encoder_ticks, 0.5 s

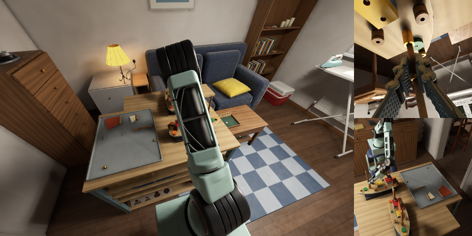R joints -9 42 -19 94 -35 57 -59, 512 -231 988, -18 -65 -74, 96 -26 0, 11. Torso joints 394. Base. Head -16 45. Camera -2 113 1533, 68 -19 -71, -27 -96 0
1951,2531,1827,3117,1654,2702,1374,11,394,0,0,2048,1867,2559

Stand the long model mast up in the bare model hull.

1952,2557,1829,3119,1652,2680,1392,0,394,0,0,2048,1868,2559
